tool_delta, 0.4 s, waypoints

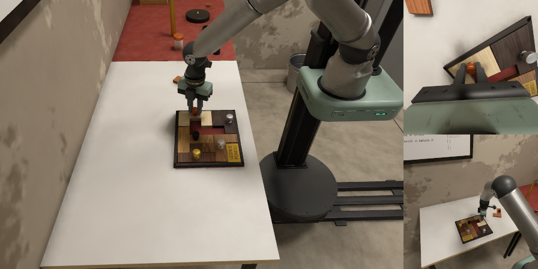R -17 680 794, 0 100 -1, 91 0 -41, 23. Camera 719, 1 71 70, 100 -1 0

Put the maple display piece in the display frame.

R500500501500500500513
